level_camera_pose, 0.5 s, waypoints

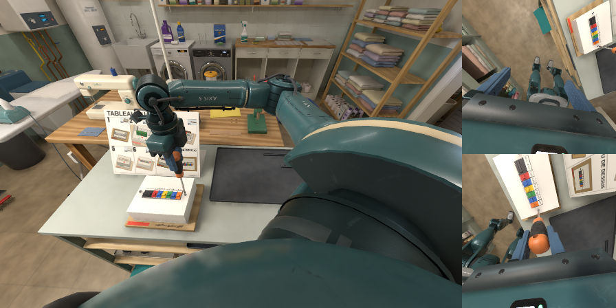R -162 355 330, -1 100 0, 17 0 99, 32. L -334 163 24, 0 100 -1, 70 1 71, 109. Base. Head -45 44. Camera 625, 0 70 72, 100 0 0
R459589332499600500517500599032 L416541256500600499570501571109 B500500500 E500500

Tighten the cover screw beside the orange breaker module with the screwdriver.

R459589334500600499417500556000
